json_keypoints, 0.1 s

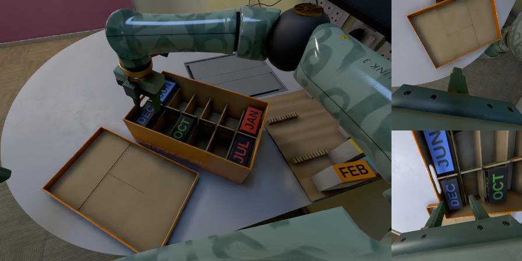R 518 58 159, 7 7 -100, -58 -81 -9, 56. L 339 326 224, -8 -25 -97, -95 -27 14, 0. Base. Head -11 57. Camera 161 -13 545, 53 -11 -84, -20 -98 0
{"right": {"points": [510.1, 50.2, 278.7, 540.4, 89.2, 162.9, 496.4, 27.2, 155.7]}, "left": {"points": [347.8, 355.0, 340.0, 329.1, 322.9, 225.5, 348.1, 328.2, 222.6]}, "base": [0.0, 0.0, 0.000], "head": [-0.199, 1.001]}

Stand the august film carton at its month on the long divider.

{"right": {"points": [513.6, 21.9, 303.4, 545.1, 57.5, 186.8, 498.5, -2.6, 180.8]}, "left": {"points": [347.7, 354.4, 340.3, 329.0, 322.4, 225.7, 348.0, 327.8, 222.9]}}
